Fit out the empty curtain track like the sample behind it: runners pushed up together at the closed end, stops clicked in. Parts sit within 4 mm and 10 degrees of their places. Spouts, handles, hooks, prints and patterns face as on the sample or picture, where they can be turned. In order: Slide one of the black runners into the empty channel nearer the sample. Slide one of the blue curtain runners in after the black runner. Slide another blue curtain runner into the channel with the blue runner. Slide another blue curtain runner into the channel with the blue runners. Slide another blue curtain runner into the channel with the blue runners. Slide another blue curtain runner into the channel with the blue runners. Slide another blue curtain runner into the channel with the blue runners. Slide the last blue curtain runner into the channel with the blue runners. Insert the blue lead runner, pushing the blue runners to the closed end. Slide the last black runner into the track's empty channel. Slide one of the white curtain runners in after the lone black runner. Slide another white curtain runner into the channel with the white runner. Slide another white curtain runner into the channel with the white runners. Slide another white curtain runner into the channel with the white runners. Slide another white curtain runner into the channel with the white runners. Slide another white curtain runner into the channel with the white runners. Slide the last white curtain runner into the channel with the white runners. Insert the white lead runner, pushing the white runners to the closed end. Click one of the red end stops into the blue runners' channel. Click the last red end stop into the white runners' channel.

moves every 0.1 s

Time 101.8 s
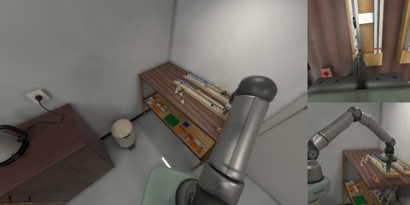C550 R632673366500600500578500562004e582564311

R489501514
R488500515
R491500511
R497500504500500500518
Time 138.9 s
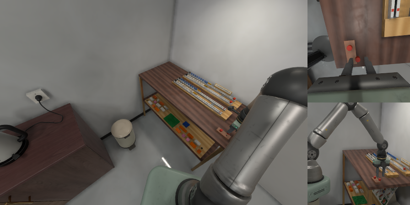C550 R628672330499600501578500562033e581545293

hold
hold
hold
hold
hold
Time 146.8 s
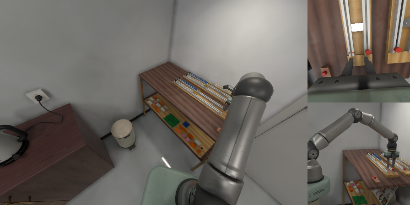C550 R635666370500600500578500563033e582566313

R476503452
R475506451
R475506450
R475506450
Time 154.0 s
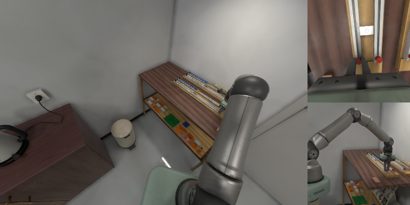C550 R628674371500600500578500562016e580565314

R500500500500500500517
hold
hold
hold
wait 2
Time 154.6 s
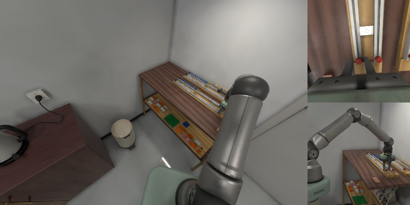C550 R628674371500600500578500562033e580565314

R500491500
R500481498
R499470489
R499464479500500500527
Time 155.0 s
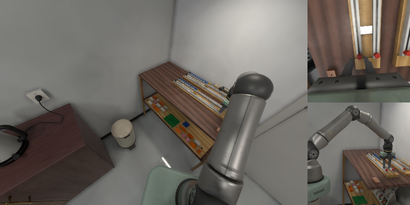C550 R628666369500600500578500562033e578560310

R500462472
R500465470
R500473475
R500482483
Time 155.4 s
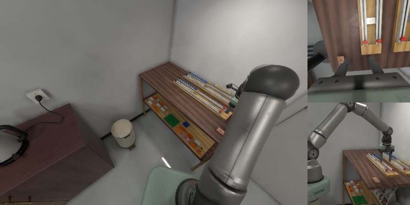C550 R628651358500600501578500562060e574548300

R500492492
hold
hold
hold
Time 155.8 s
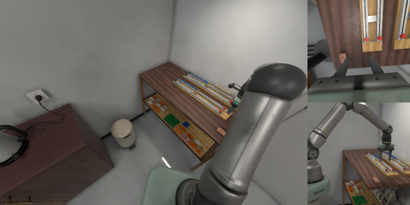C550 R628649356500600500578500562060e574546298

hold
hold
hold
hold
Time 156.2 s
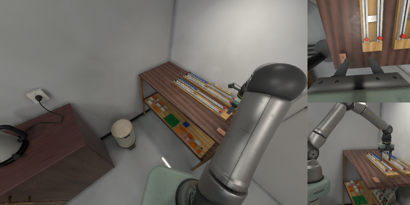C550 R628649356500600500578500562060e574546298

hold
hold
hold
hold
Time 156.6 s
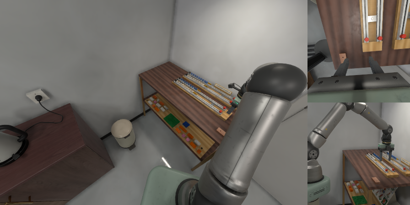C550 R628649356500600500578500562060e574546298

done
